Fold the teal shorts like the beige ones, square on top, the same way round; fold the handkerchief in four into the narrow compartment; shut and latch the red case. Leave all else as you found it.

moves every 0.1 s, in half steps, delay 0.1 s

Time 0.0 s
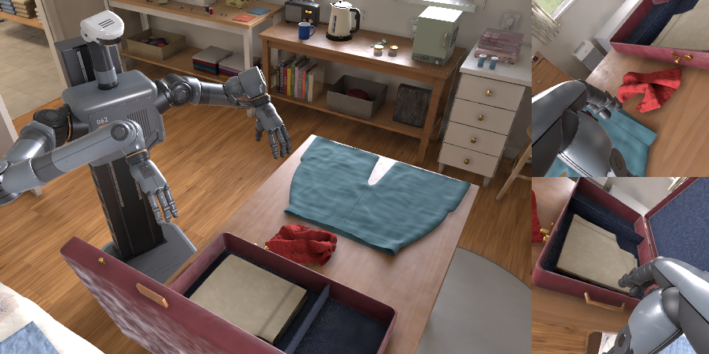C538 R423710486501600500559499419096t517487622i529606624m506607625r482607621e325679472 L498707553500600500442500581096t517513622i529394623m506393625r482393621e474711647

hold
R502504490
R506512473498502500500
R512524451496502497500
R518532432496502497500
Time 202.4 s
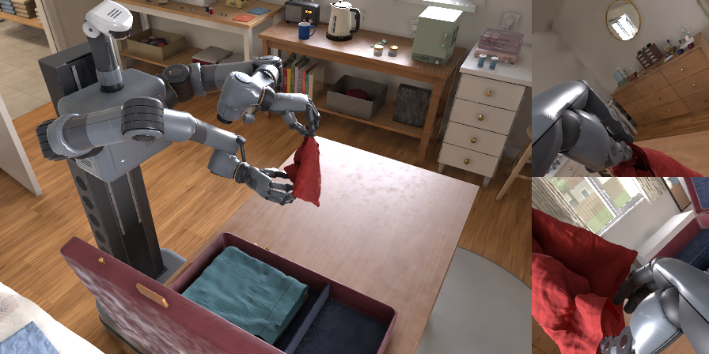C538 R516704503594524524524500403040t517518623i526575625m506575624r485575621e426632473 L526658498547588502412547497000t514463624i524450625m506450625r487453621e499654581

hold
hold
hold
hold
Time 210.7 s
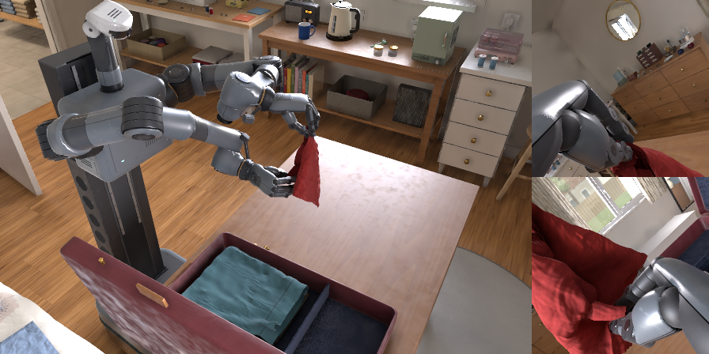C538 R519703503594524524524500403000t515542623i524550625m506548626r487548621e426632473 L526658498547588502412547497000t514463624i524450625m506450625r487453621e499654581

R497498493497498504500 L512502521500508502500
R496494489497496504500 L518504532500514502500
R495490487497496504500 L521506539500520502500
R495486485495494505500 L522508543500520502500
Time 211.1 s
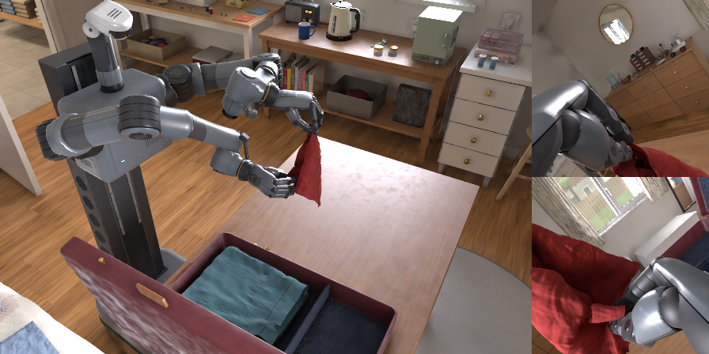C538 R518701500593527525526499404000t515542623i524550625m506548626r487548621e424629471 L530659503546589497411546506000t514463624i524450625m506450625r487453621e497655593

R495486487495494505500 L522510541500520502500
R495482485495496505500 L521510537502522502500
R496482487495496505500 L520510535502522502500e468486577
R500480490495494505500 L518512532500520502500e464478568
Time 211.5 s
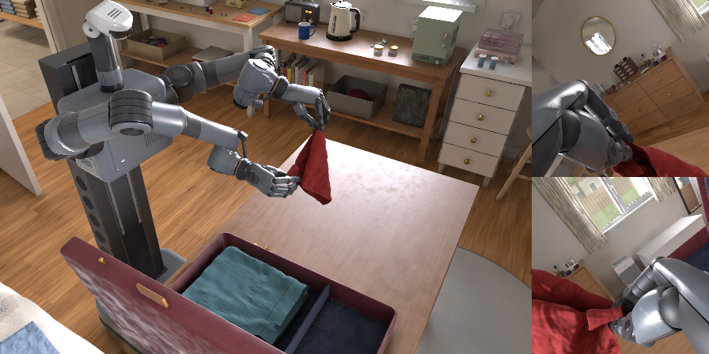C538 R517698498591532528530496405000t515542623i524550625m506548626r487548621e421625469 L535661512543590491413544521000t514463624i524450625m506450625r487453621e492654610

R502478492493494507500e484474499 L516512532500520502500e463480564
R501476494490492508500e481468502 L515512527502520502500
R503472495488490510500 L515514527502520502500
R503470495487490512500 L515516526502522502500
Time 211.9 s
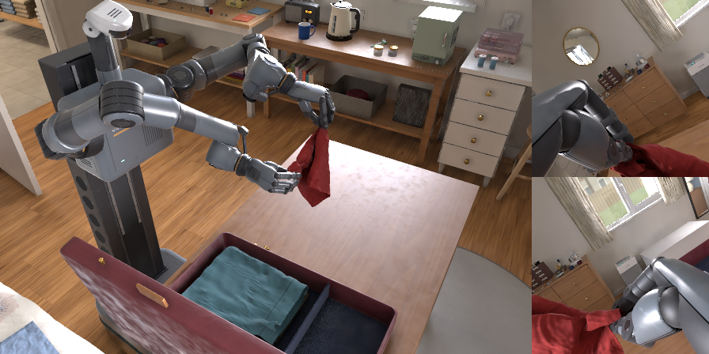C538 R518693496587539530536492407000t515542623i524550625m506548626r487548621e417618468 L538664518540591485416543534000t514463624i524450625m506450625r487453621e484650622

R503466495487490514500 L515516526502522502500
R503464495487490514500 L514516523502520502500
R505460495485490513500 L514518523502520502500
R505458495485488513500 L514520521502522502500
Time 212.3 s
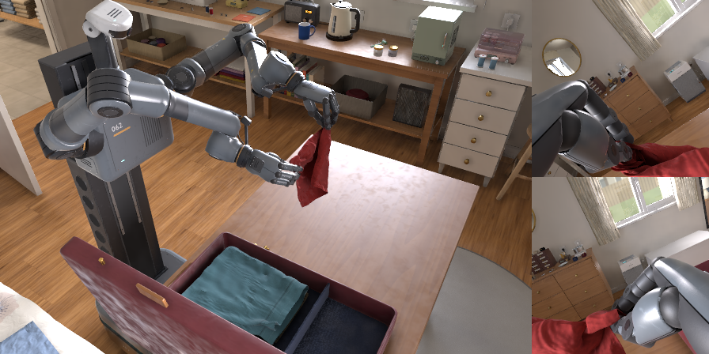C538 R518686495580551532544486411000t515543623i524550625m506549626r487548621e411611469 L541668523535591480422541548000t514463624i524450625m506450625r487453621e476644630

R505454495487490512500e469464512 L512520521502522502500
R505450495487490512500e470464516 L510522520501520504500
R505448495485490513500e469468514 L511524518501520504500
R505446497485488513500e471472511 L511524516502520502500
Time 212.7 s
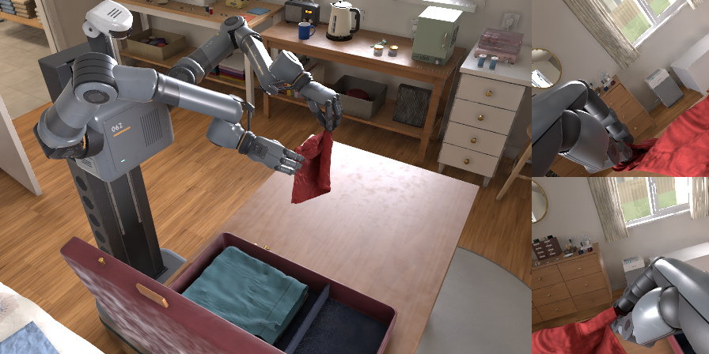C538 R519676494572561532552482416000t515543623i524550625m506549626r487548621e404604471 L544673527530592476430538560000t514462624i524450625m506449625r487453621e470640633

R507448497487488512500e474476509 L509524514502520502500
R505454497490492508500 L506520511502516502500
R502466498493494507500 L505516507500512502500
R502480498
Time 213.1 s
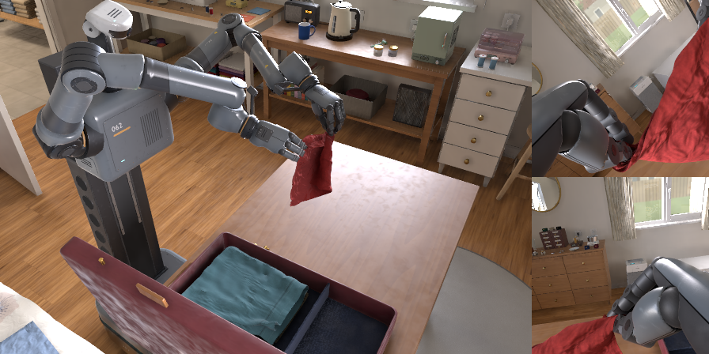C538 R520666494566569531558479421000t515543622i524550625m506549626r487548621e400600473 L545677529525593473437537568000t514462624i524450625m506449625r487453621e468639634

hold
hold
hold
hold
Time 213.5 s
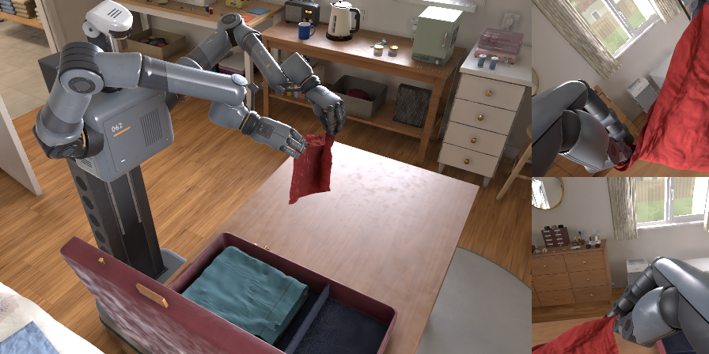C538 R521665493565569531559480422000t515543622i524550625m506549626r487548621e400600472 L545677529525593472437537569000t514462624i524450625m506449625r487453621e468639634

hold
hold
hold
hold
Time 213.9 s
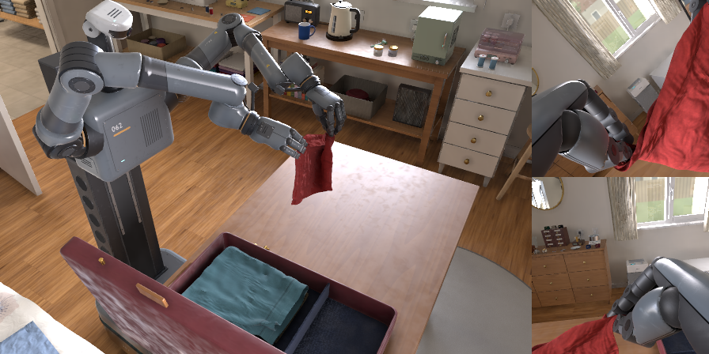C538 R520666493565569531559479422000t515543622i524550625m506549626r487548621e400600472 L545677529525593472437537569000t514462624i524450625m506449625r487453621e468639634

hold
hold
hold
hold
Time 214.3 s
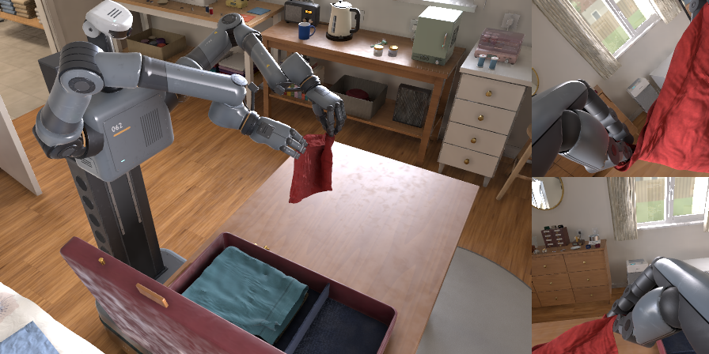C538 R520666493565569531559479422000t515543622i524550625m506549626r487548621e400600472 L545677529525593472437537569000t514462624i524450625m506449625r487453621e468639634

hold
hold
hold
hold
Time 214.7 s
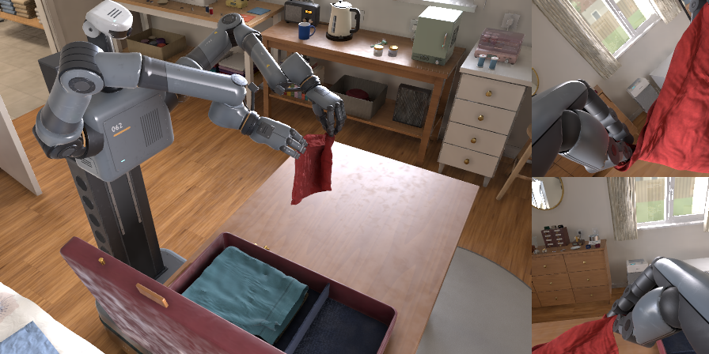C538 R520666493565569531559479422000t515543622i524550625m506549626r487548621e400600472 L545677529525593472437537569000t514462624i524450625m506449625r487453621e468639634

Lt506474489i499512495m500504497r499493501
Lt503501499i501487502m500485501r498477502
Lt502526500i503472501m500474500r497467501
Lt502533500i503468499m500470500r498475500
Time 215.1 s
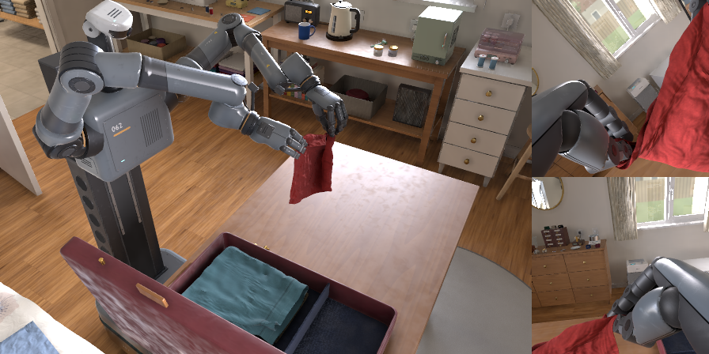C538 R520665493565569531559479422000t515543622i524550625m506549626r487548621e400600472 L545677529525593473437537569013t517466624i525438626m506436626r486432623e468639634

Lt500527500m500481499r499489498
Lt500511499m500489499r499492498
Lt500502500
Lm500498500
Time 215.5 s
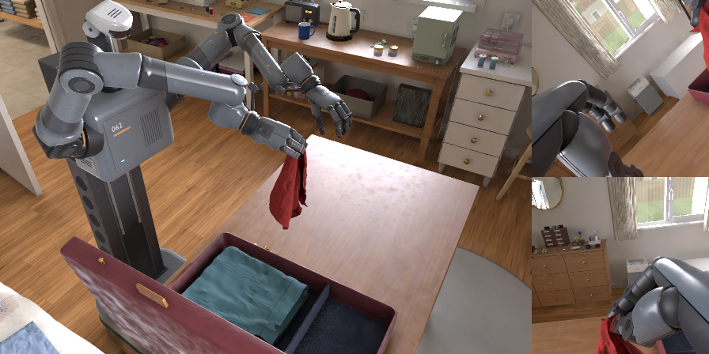C538 R520665493565569531559479422000t515543622i524550625m506549626r487548621e400600472 L545677529525593473437537569060t517492624i527415625m506415625r484416621e468639634

Lr500499500
hold
hold
hold
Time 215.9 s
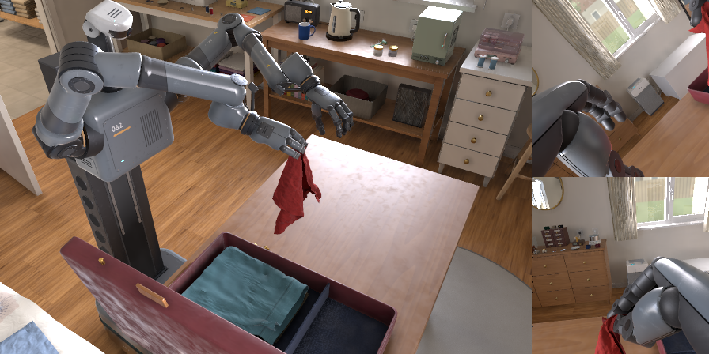C538 R520665493565569531559480422000t515543622i524550625m506549626r487548621e400600472 L545677529525593473438537569060t517492624i527415625m506415625r484415621e468639634

hold
hold
hold
hold
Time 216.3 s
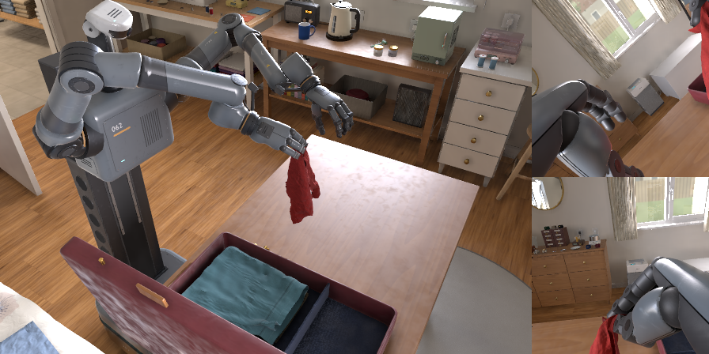C538 R520665493565569531559480422000t515543622i524550625m506549626r487548621e400600472 L545677529525593473438537569060t517492624i527415625m506415625r484415621e468639634

hold
hold
hold
hold
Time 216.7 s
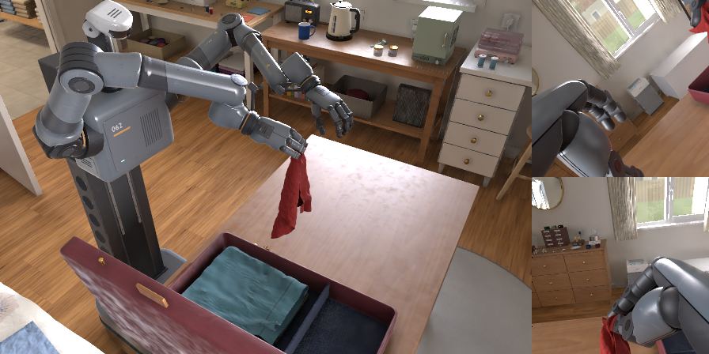C538 R520665493565569531559480422000t515543622i524550625m506549626r487548621e400600472 L545677529525593473438537569060t517492624i527415625m506415625r484415621e468639634

R498496500 L498490508
R498494500 L497480516498502502500
R498488500 L493476523495502505500
R500484502498500502500 L492478531494500507500
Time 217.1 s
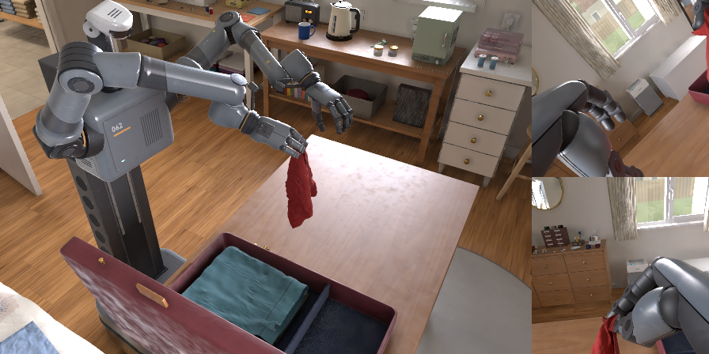C538 R520664493565569531559480422000t515543622i524550625m506549626r487548621e399600472 L545674532523593471437537568060t517492624i527415625m506415625r484415621e465636635

R500480502 L489490536494498511500
R500480502498500502500 L488506538491496514500
R502478502496500501500 L486520540491494516500
R503478505496500501500 L484526540491494516500
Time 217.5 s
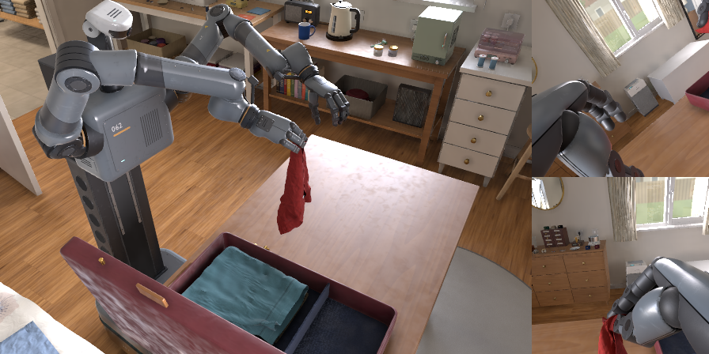C538 R520660494565571529559478422000t515544622i524550625m506550626r487548621e398599472 L542675540515593465432535564060t517492624i527415625m506415625r484415621e457631638

R501478504496500501500 L482530537491496516500
R502480502496502501500 L479532534491496516500
R502484502496502501500 L476532528491496514500
R501488504498500502500e498496508 L475532523491498514500
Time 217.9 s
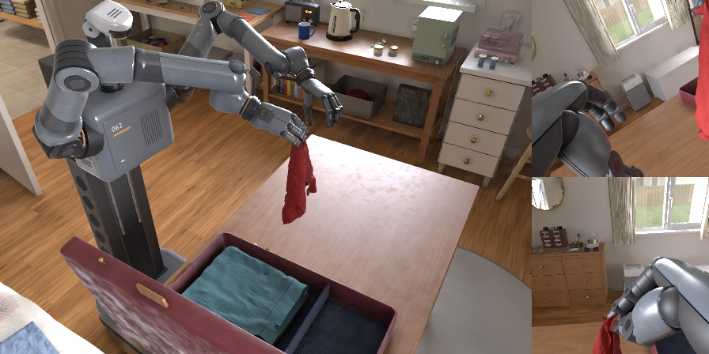C538 R521656494564572526558476422000t515544622i524550625m506550627r487548621e398599472 L537682548506591459426532559060t517492624i527415625m506415625r484415621e451629640

R502490502498500502500m500487492 L476532520491500514500
R502492502 L476532518491500514500
R502492502 L476534518491500513500
R500492500 L474534517491500513500
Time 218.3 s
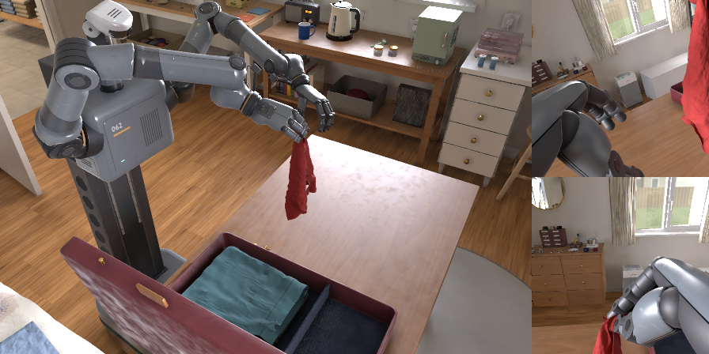C538 R521654495564573525559476423000t515544622i524550625m506551627r487548621e397598473 L532689552497588452423528557060t517492624i527415625m506415625r484415621e448631642

R500492500498500502500 L474534515491500513500
R500494502 L475536513491500513500
R502494502 L475538511491500513500
R502494502498502500500 L473538511491502513500
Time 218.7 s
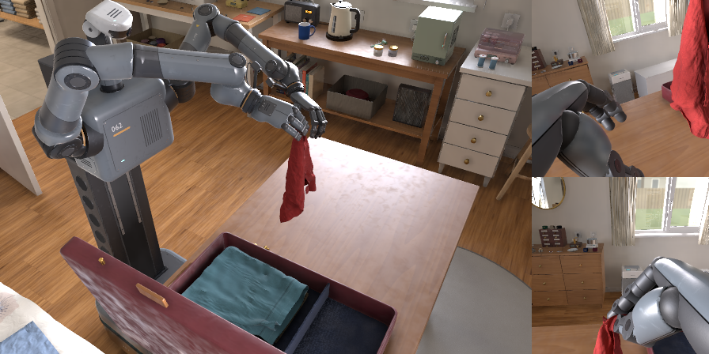C538 R521652495563574524559475423000t515544622i524550625m506551627r487548621e397598473 L526696554489583446420525555060t517492624i527415625m506415625r484415621e446634644

L474540509491502513500e496524511
R500498502 L474540507491500513500e496528511
R500498502500500502500 L477534503494500511500e496524509
L484524501494500507500
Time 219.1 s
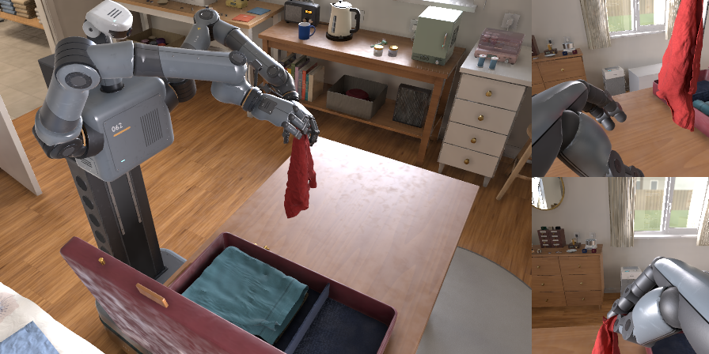C538 R522652496563574523558475423000t515544622i524550625m506551627r487548621e397598473 L520705556481578441418521553060t517492624i527415625m506415625r484415621e445639646

L492512500497500504500
hold
hold
hold
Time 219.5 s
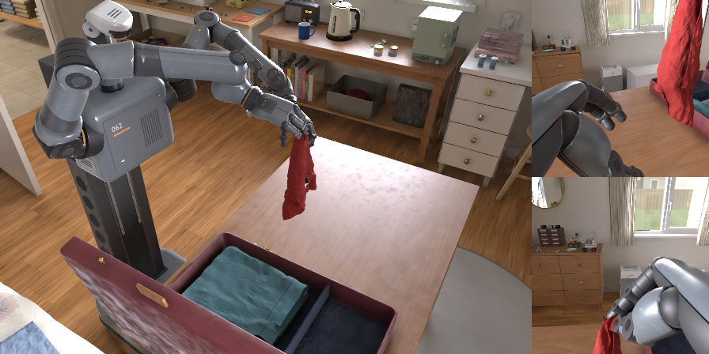C538 R522652496563574523558475423000t515544622i524550625m506551627r487548621e398598473 L519706556480577440418520553060t517492624i527415625m506415625r484415621e444640647

hold
hold
hold
hold
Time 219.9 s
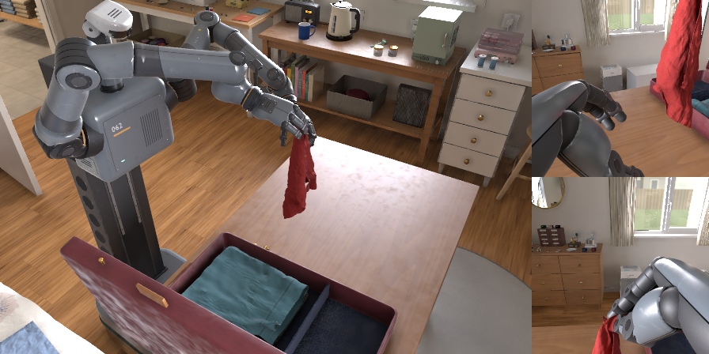C538 R522652495563574523558475423000t515544622i524550625m506551627r487548621e398598473 L519706556480577440418520553060t517492624i527415625m506415625r484415621e444640647

L498500500
hold
hold
hold
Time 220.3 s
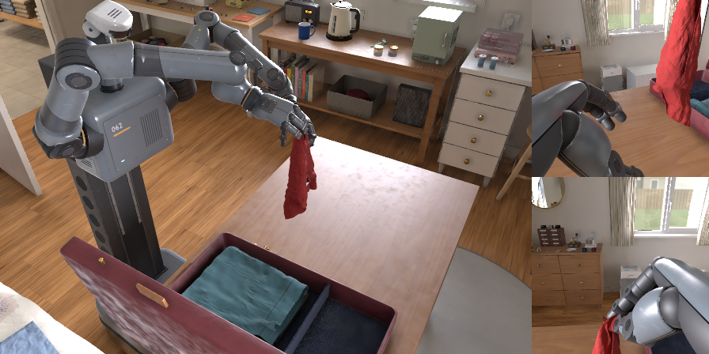C538 R522652495563574523558475423000t515544622i524550625m506551627r487548621e398598473 L519706556480577440418520553060t517492624i527415625m506415625r484415621e444640647

hold
hold
hold
hold
hold
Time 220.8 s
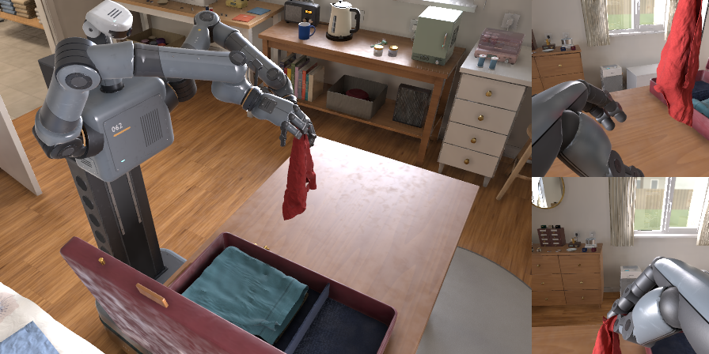C538 R522652495563574523558475423000t515544622i524550625m506551627r487548621e398598473 L519706556480577440418520553060t517492624i527415625m506415625r484415621e444640647

hold
hold
hold
hold
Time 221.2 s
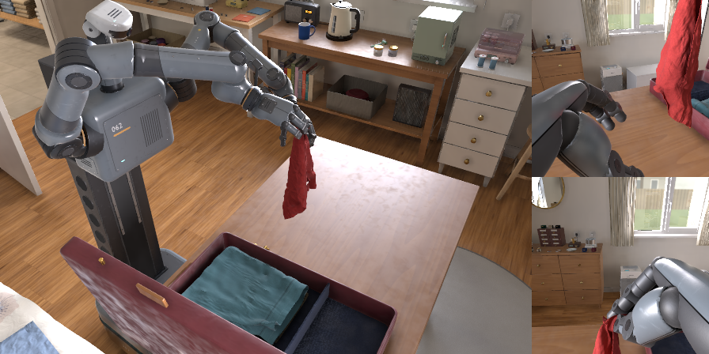C538 R522652496563574523558475423000t515544622i524550625m506551627r487548621e398598473 L519706556480577440418520553060t517492624i527415625m506415625r484415621e444640647

R500498500500496500500
R500498498500492500500
R501500496500488500500
R500500498500484500500
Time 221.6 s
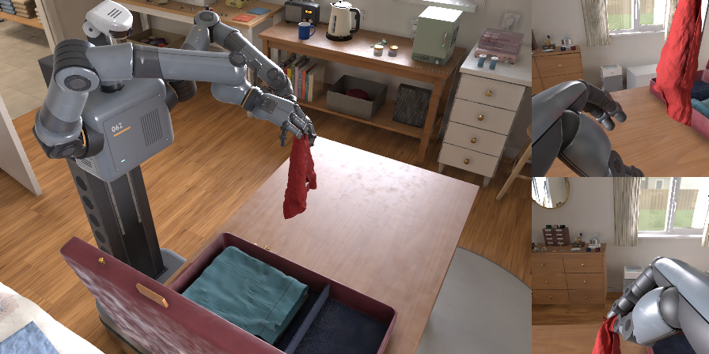C538 R522652495561574526562475426000t515544622i524550625m506551627r487548621e397599471 L519706556480577440418520553060t517492624i527415625m506415625r484415621e444640647

R500500498500482500500
R500500498500482498500
R500498498500482498500
R500498498500482500500 L500500500
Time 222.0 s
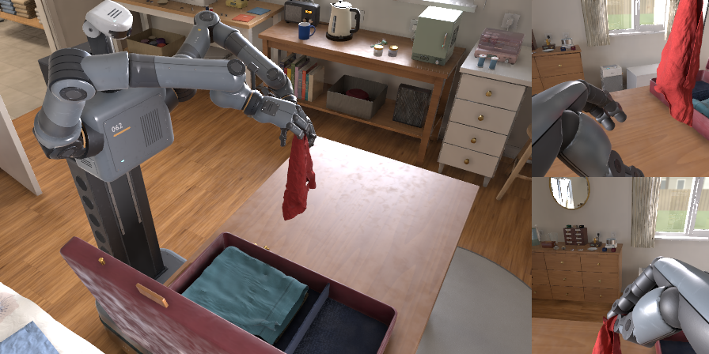C538 R522652495558574534572474435000t515544622i524550625m506551627r487548621e396602464 L519706556480577440418520553060t517492624i527415625m506415625r484415621e444640647

R500498498500482500500
R501498496500482500500
R500500498502482500500
R500500498502482500500
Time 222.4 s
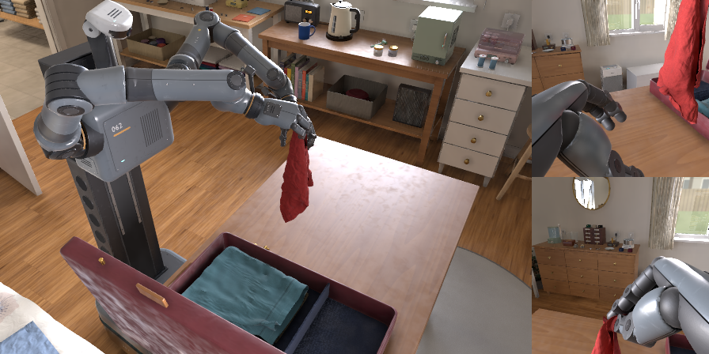C538 R522652495552574542580475445000t514544622i524550625m506551627r487548621e396607455 L519706556480577440418520553060t517492624i527415625m506415625r484415621e444640647

R500500498500482500500
R500498498500482498500
R500498498500482498500
R500500498500482500500
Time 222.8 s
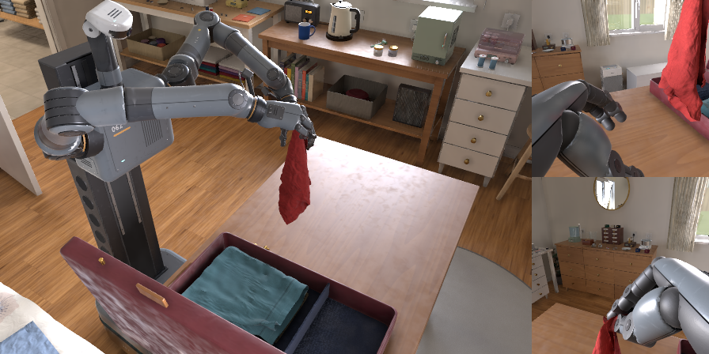C538 R522652495547574548586474456000t514544622i524550625m506551627r487548621e397616447 L519706556480577440418520553060t517492624i527415625m506415625r484415621e444640647

R500500498500482500500
R501498496502482500500
R500500498502482500500
R500500498500482498500
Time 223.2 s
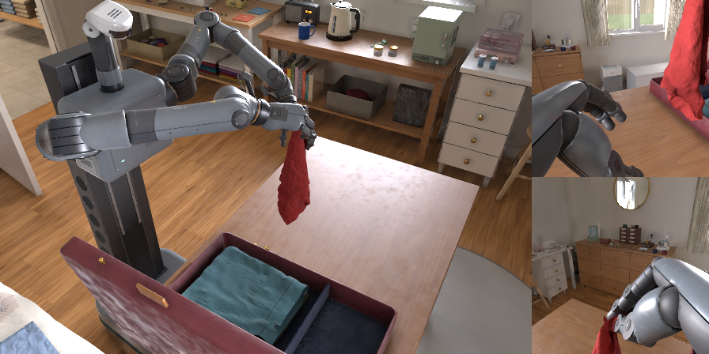C538 R522652495540574553591475466000t514544622i524550625m506551627r487548621e399623442 L519706556480577440418520553060t517492624i527415625m506415625r484415621e444640647

R502500498500482498500
R502500500500482500500
R500500498500484500500
R500498498500488498500
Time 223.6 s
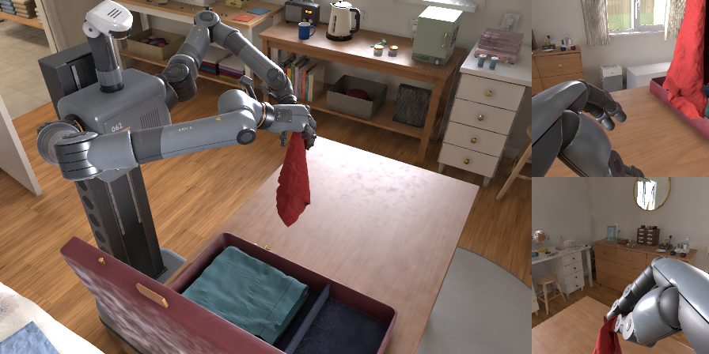C538 R522652495533574558595475480000t514544622i524550625m506551627r487548621e402635437 L519706556480577440418520553060t517492624i527415625m506415625r484415621e444640647

hold
R498500502
hold
hold
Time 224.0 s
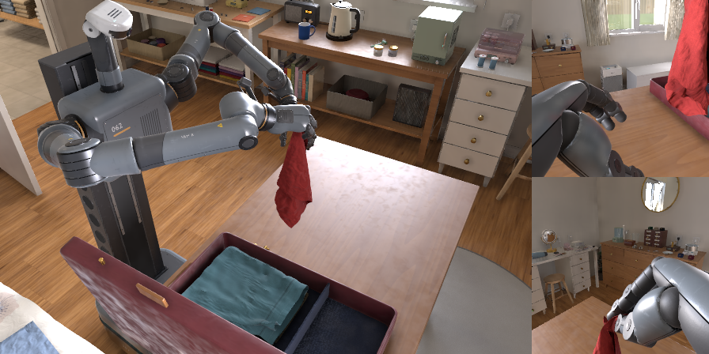C538 R522652495532574559595474482000t514545622i524550625m506552627r487548621e402637437 L519706556480577440418520553060t517492624i527415625m506415625r484415621e444640647

hold
hold
hold
hold
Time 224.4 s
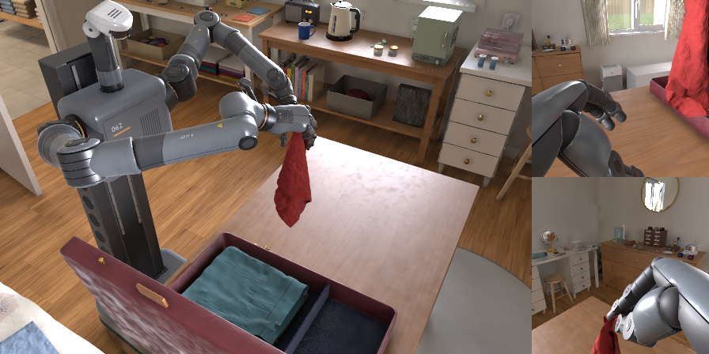C538 R522652495532574559595474482000t514545622i524550625m506552627r487548621e402637437 L519706556480577440418520553060t517492624i527415625m506415625r484415621e444640647

hold
hold
hold
hold
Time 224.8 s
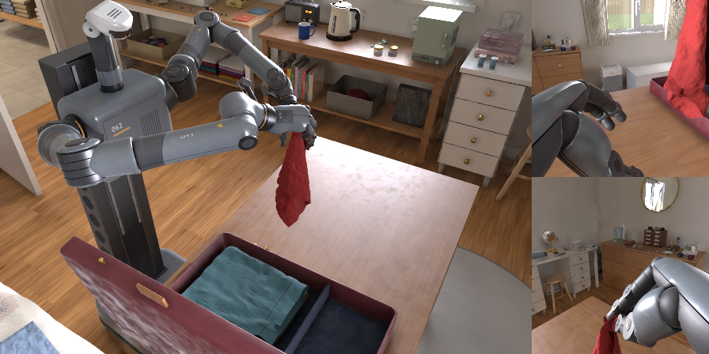C538 R522652495532574559595474482000t514545622i524550625m506552627r487548621e402637437 L519706556480577440418520553060t517492624i527415625m506415625r484415621e444640647

hold
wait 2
R505500495500504502500 L505496487500498500500t500496500i499506500m500506500r500506500
R512500490500510502500 L510492471t500490500i499511500m500511500r501511500
R517500485500514500500 L515488456500496498500t500489500i499512500m500512500r501512500
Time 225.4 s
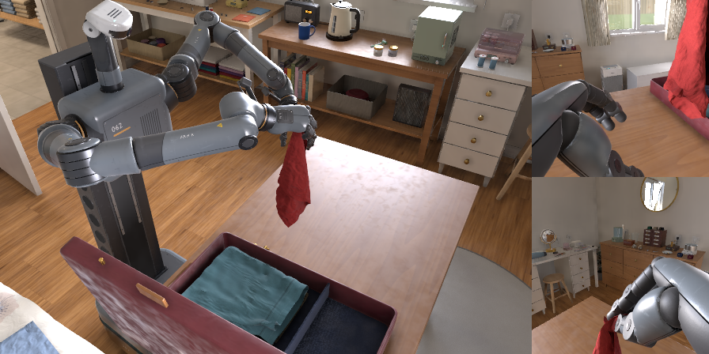C538 R523652495532574559595475480000t514545622i524550625m506552627r487548621e402636438 L520705554481577440417520553055t517490624i527418625m506418625r484418621e447639646

R522500482500518500500 L519484447498492498500t500490500i500505500m500505500r500505500
R522500480500520500500e502462521 L520482443498492498500t500497500i500505500m500505500r500505500
R520498482500520500500e502460523 L519482445498492498500t500497500
R517498487500516500500 L513486458498494498500i500502500m500501500
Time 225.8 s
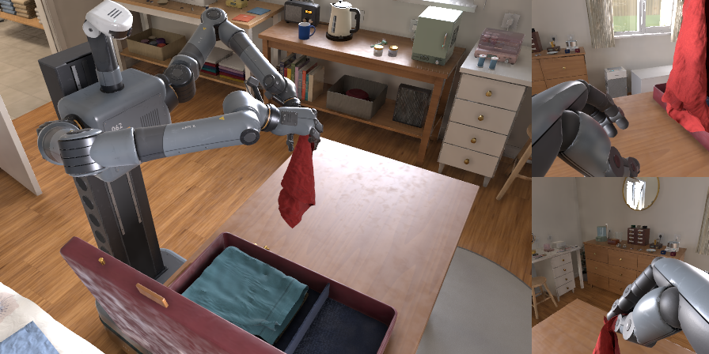C538 R528652490540574554591475467000t514544622i524550625m506551627r487548621e403629441 L524702542485578439415521549035t517480624i526428625m506428625r485428621e455634640

R512500492500512500500 L508490473498496500500t501490498i500505499m500503499
R507500493498508500500 L506492479498496500500t500498500i500501500m500501500
R507500493498508500500 L506492481498496498500
R507502493500510500500 L506494479498496498500
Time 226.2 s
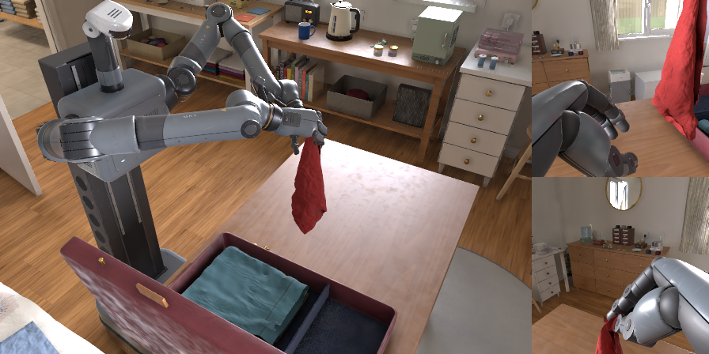C538 R530652488544574551588474461000t514544622i524550625m506551627r487548621e403626443 L526700537486577438414522546026t517474623i525432624m506430624r485430621e458630637

R510500492500512500500 L510490471498494500500
R513500488500516500500 L511488464500494500500
R515500489500518500500 L510490459500494498500
R515500489500520502500 L508490459498494498500
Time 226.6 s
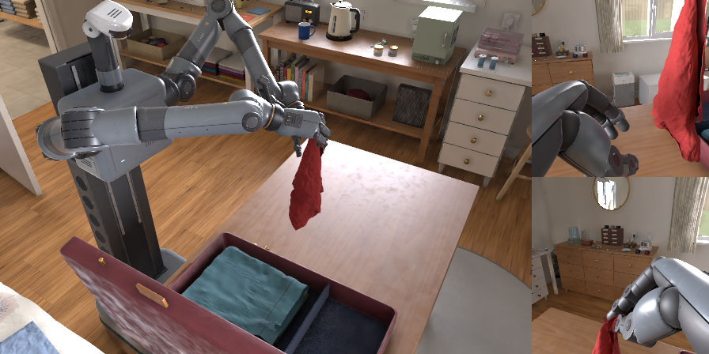C538 R532652486549574547584474453000t514544622i524550625m506551627r487548621e404622447 L528698531490577437413523543030t517476624i526431625m506430625r485430621e461620626

R512500490500520502500 L508488463498492498500
R509500494498520500500 L507490467498492498500
R507500495498522500500 L504492472500494498500e502476451
R502500498500522500500 L500492478500494498500e499482463
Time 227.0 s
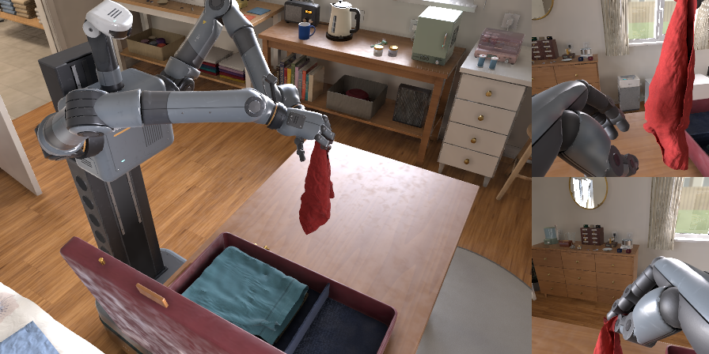C538 R535652484555574539577474441000t514544622i524550625m506551627r487548621e405616455 L530696522494577436411525538030t517476624i526430625m506430625r485430621e462612611

R502498500500516500500 L501494484495494503500e505498487
L501496486488498510500e516522522
R502500502 L500500490483502513500e522538541
L500500492483502515500e521542545
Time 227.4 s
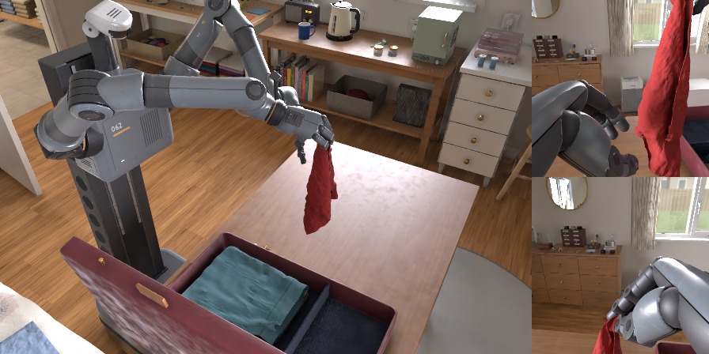C538 R536652483559574533570474433000t514544622i524550625m506551627r487548621e406611461 L530695518494574433409524534030t517476624i526430625m506430625r485430621e464612609

L500498492483502515500e521548545
L500498490481504514500e521554545
R496500497 L500500490481504514500e520558543
R498500498 L500500490483502515500e518560540
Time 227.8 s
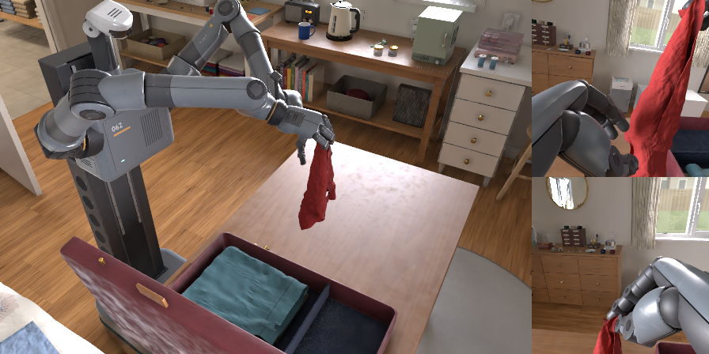C538 R536652483559574532570474433000t514544622i524550625m506551627r487548621e406611461 L530694515483561423407517534030t517476624i526430625m506430625r485430621e470625621

L500500492483502515500e515560538
L501500494483502515500
L503500496483502513500
L503498496481500513500
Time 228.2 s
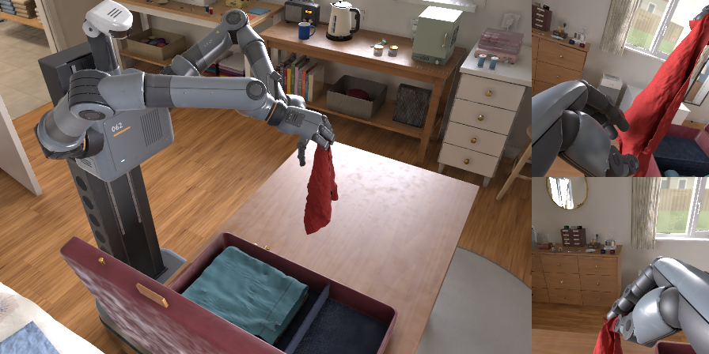C538 R536652483559574533570474433000t514544622i524550625m506551627r487548621e406611461 L530694512475549416406510534030t517476624i526430625m506430625r485430621e473636627

L499500496481502514500e508504491
L497502493483504515500
L497502495483504515500e511490478
L498504498482502517500
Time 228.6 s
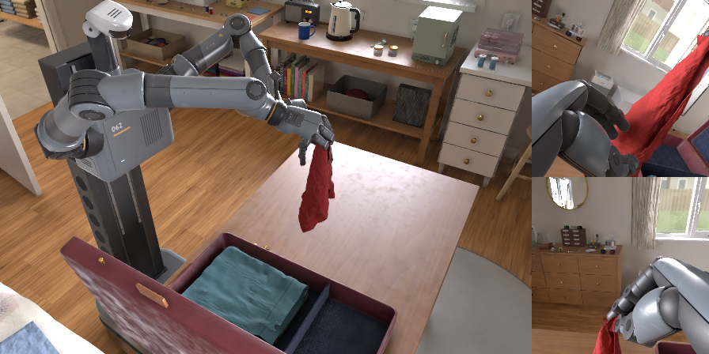C538 R536652483559574533570474433000t514544622i524550625m506551627r487548621e406611461 L529694511469535411406505535030t517476624i526430625m506430625r485430621e475636624

L498502498483502513500e512486472
L498504500488502510500
L500500500493502507500
L500500500
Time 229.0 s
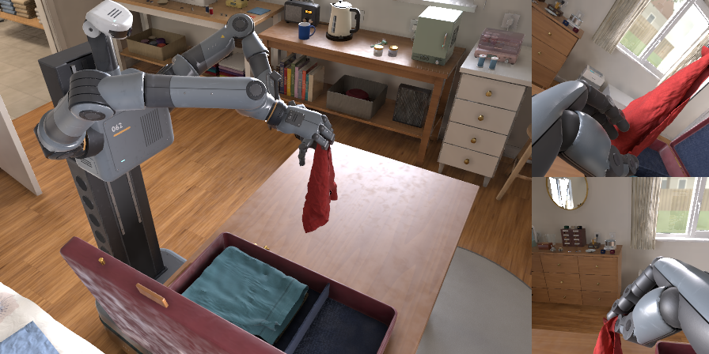C538 R536652483559574533570474433000t514544622i524550625m506551627r487548621e406611461 L529694511465523409407500536030t517476624i526430625m506430625r485430621e476635620

hold
hold
hold
hold
